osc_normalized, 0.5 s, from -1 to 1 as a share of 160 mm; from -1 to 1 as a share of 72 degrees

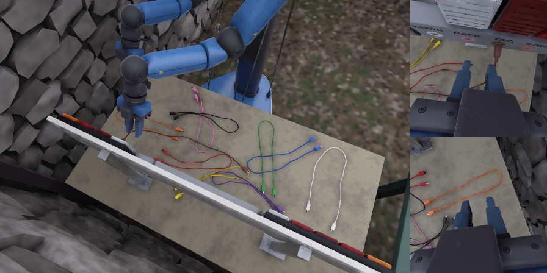R 530 -220 244, 53 0 -85, 0 -100 0, 26. L 701 -9 300, 50 6 -87, 14 -99 1, 26. Base. Camera 803 405 1042, -27 -26 -93, -59 81 -5

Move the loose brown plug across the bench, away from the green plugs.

[0.000, 0.000, 0.000, 0.000, 0.000, 0.000, 0.45, -0.480, 0.632, -0.014, 0.001, -0.011, -0.054, 0.44, 0.000, 0.000, 0.000]
